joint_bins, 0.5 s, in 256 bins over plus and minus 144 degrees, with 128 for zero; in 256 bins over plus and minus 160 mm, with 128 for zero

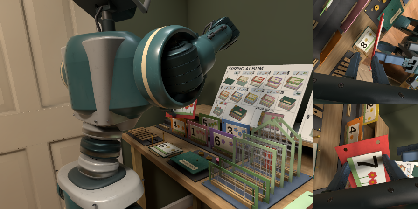R joints 109 -6 -119 116 -144 76 36, 419 109 198, 79 28 -54, 52 15 84, 71. L joints 106 22 -108 66 -51 99 -34, 491 124 258, -40 -12 -91, -88 -23 42, 26. Torso joints 404. Base. Camera -300 -516 409, 68 71 -20, 71 -70 -7

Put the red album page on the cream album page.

124 128 135 121 150 126 122 141 129 142 126 142 114 121 115 153 128 128 128 128
